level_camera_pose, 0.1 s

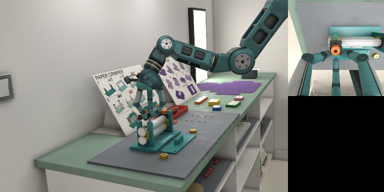R 5 273 1050, -2 100 0, 86 2 51, 21, tips 0 -24 152, 20 12 152, -8 5 148. Base. Camera 1277, -1 19 98, 100 7 0
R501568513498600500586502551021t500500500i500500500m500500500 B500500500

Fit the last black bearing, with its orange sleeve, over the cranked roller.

R501570513498600501586502551006t500508497i490495496m500499500
